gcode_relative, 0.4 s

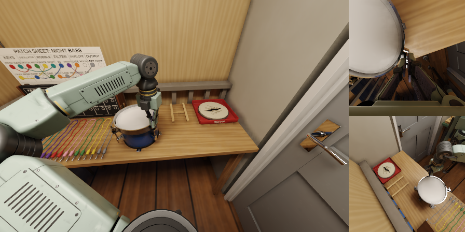R 646 -38 175, 0 0 -100, -54 -84 0, 3. Head -16 39. Camera 238 -24 532, 75 -21 -63, -28 -96 0

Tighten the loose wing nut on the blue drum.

G91 G1 X0.0 Y0.0 Z0.0 A0.0 B0.0 C-38.4 S0.0
